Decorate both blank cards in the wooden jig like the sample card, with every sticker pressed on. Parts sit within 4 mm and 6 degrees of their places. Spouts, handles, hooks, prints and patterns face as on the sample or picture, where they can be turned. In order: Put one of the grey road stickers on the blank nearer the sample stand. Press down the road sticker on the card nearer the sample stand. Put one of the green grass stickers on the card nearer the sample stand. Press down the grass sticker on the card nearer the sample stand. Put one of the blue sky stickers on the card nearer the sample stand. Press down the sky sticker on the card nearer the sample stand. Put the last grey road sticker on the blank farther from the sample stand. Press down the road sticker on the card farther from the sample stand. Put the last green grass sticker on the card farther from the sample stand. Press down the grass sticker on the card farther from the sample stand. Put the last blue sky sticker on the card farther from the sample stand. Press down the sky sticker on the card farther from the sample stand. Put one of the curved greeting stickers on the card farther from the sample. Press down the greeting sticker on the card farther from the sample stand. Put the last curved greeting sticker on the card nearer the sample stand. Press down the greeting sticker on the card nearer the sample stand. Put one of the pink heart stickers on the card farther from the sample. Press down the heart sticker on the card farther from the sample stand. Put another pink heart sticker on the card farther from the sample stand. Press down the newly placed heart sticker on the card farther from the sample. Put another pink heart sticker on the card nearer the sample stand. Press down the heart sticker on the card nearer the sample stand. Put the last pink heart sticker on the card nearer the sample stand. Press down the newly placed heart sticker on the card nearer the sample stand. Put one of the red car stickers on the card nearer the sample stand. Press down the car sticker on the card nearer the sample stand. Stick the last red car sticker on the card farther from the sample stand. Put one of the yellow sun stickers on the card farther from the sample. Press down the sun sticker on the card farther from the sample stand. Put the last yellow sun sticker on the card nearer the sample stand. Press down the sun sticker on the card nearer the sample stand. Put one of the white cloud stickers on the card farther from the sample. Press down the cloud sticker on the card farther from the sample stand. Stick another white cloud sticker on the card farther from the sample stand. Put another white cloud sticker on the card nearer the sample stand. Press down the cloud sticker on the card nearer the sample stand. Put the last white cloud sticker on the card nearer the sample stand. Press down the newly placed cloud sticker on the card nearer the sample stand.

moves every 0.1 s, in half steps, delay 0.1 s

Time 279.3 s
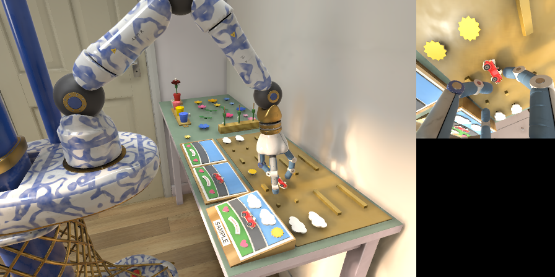C526 R547610406514598487573481434063t500505634i537521645m438536639e485488413

Rt500498505i501501501m493504500
Rt500498504m494503500
R500502500t500498504m494503500
R500504500500502498500t500497502m494503499
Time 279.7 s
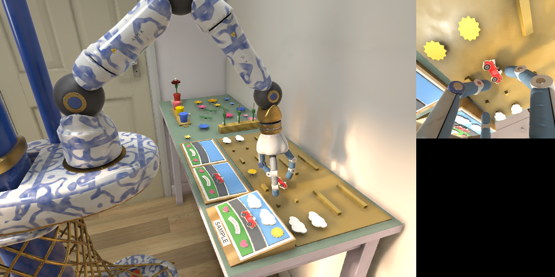C526 R547610406514598487573481434070t500501640i539523646m429541639e485488413

R502504500t500498501m494504499
R500504500m494504498
Rm494504498
Rm494503498
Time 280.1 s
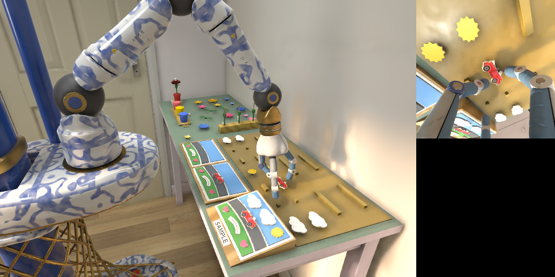C526 R547611406514598487572480434075t500499642i539523647m422545638e485488413

R500500500m494503498
Rm494503497
R500502500t500500501m499501500
R500508500m499501500
R500514500500498502500m499501500
